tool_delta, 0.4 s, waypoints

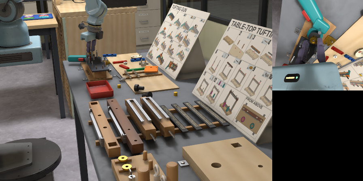R -225 383 1719, -18 98 10, 50 0 87, 26. Base. Camera 1218, -1 33 94, 100 4 0

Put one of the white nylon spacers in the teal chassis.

R457526466502500489500
